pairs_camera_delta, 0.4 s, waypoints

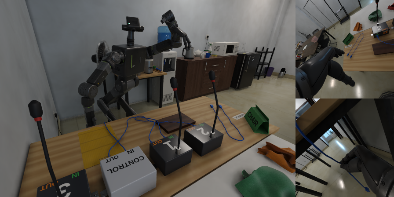R -267 312 995, 93 34 -13, -26 39 -88, 0, tips 15 39 125, 22 49 125, 4 52 126, -12 47 121, -28 49 110. L 217 -347 1021, 0 91 40, -81 -23 53, 96, tips 15 12 123, 21 -106 124, 4 -106 125, -13 -107 122, -28 -104 102. Base. Camera 1269, 0 -91 -40

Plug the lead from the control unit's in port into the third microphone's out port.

R: position x=+0 y=+0 z=+0 rotation rx=-0.1 ry=+0.0 rz=-0.1 thumb thumb_x=+2 thumb_y=+22 thumb_z=-8 index index_x=-2 index_y=-10 index_z=-4 middle middle_x=+1 middle_y=-7 middle_z=-3 ring ring_x=+0 ring_y=+1 ring_z=+0 little little_x=+0 little_y=+0 little_z=+0 | L: position x=+0 y=+0 z=+0 | base forward=+0 left=+0 turn_left=+0.0
